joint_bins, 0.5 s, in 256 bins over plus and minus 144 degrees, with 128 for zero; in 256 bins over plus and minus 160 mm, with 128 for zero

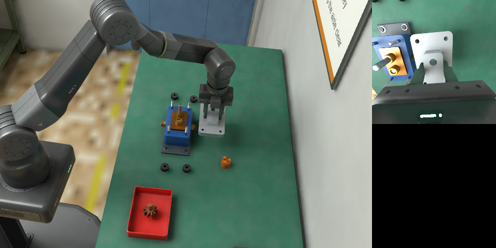R joints -35 54 61 0 64 -59, 613 300 113, 1 0 -100, 100 6 1, 40. Torso joints 513. Base. Camera 591 -696 1175, -4 66 -75, 99 14 6

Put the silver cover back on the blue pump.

123 116 141 128 128 133 69 128 128 128 128
